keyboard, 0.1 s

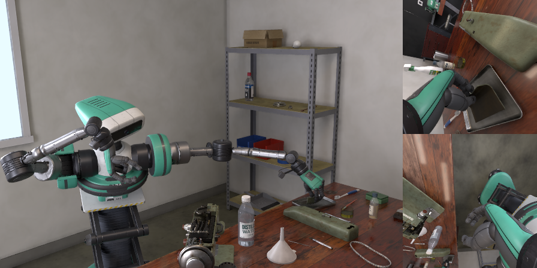R -245 485 1444, 89 43 14, -44 89 9, 30, tips 15 24 124, 24 69 125, 6 69 125, -10 40 66, -22 39 60. L 508 760 1841, 30 92 27, -58 -5 82, 0, tips 15 -38 124, 23 -51 125, 5 -51 123, -10 -43 56, -22 -42 51. Camera 794, -1 23 97, 100 2 0

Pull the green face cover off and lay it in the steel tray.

-
